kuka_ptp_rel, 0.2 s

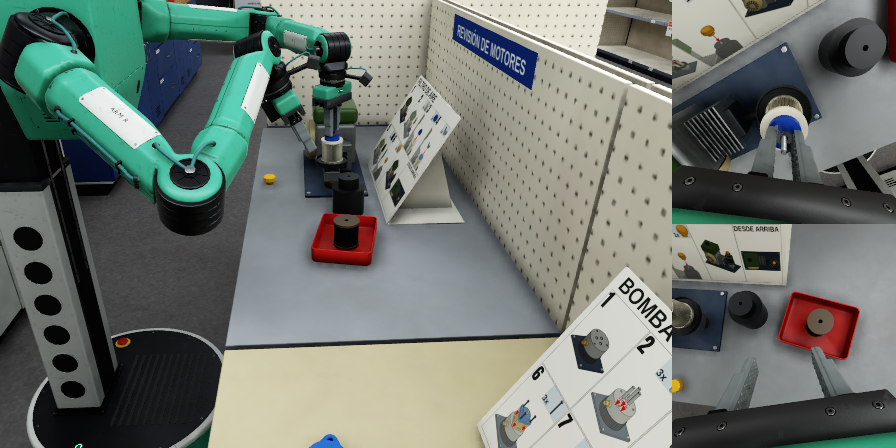R joints 58 38 -56 126 -128 101 57, 536 -130 229, 43 11 -89, 25 -97 0, 61. L joints 81 31 -86 94 -98 91 25, 608 119 169, -1 1 -100, -62 -78 0, 17. Torso joints 732. Base. Camera 526 -1236 614, 6 88 -47, 100 -7 1

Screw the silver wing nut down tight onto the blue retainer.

L: PTP_REL {A1 -0.01, A2 0.13, A3 -0.02, A4 0.33, A5 -0.32, A6 -0.20, A7 -0.03}
L: GRIP(0.3)
